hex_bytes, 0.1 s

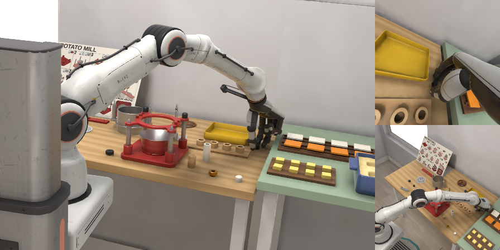R 303 574 1672, 0 100 0, 63 0 78, 34, tips 22 39 177, 34 94 178, 9 94 178, -14 57 94, -30 56 85. Base. Camera 596, 2 30 95, 100 -8 0

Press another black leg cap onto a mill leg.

8027FE807800800800C10800800800800800800800800800800800800800800800800800800
